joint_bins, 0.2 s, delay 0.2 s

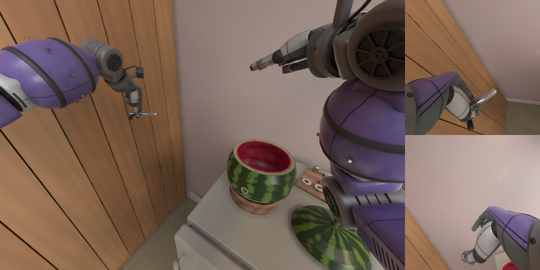R joints 93 24 -16 136 14 -115 98, 520 -162 449, 80 49 -35, 57 -80 19, 34, tips 15 13 124, 15 81 126, 6 44 75, -10 40 66. L joints 129 30 -85 58 72 -70 31, 721 203 265, 5 0 -100, -100 -2 -5, 7, tips 15 -32 124, 15 -63 125, 6 -45 63, -10 -43 56. Torso joints 412. Base. Head -4 30. Camera 184 -5 468, 87 -5 -50, -6 -100 0

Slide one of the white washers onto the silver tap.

128 128 129 128 128 128 128 91 128 128 128 128 128 128 128 128 128 128 128 128 128 128 128 129 128 128 129 0 128 128 128 128 128 128 128 128 128 128 128 128 128 128 128 128 128 128
